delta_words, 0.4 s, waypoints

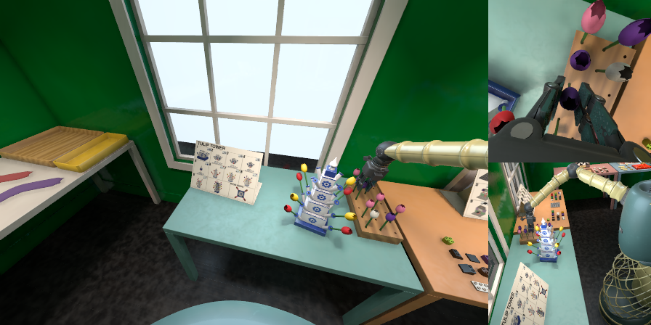R 615 635 625, 2 99 11, 97 0 -24, 28. Base. Camera 792, 0 61 79, 100 0 0

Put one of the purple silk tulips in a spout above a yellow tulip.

R left 28 up 99 near 26 tipright 1 close 3 B500500500
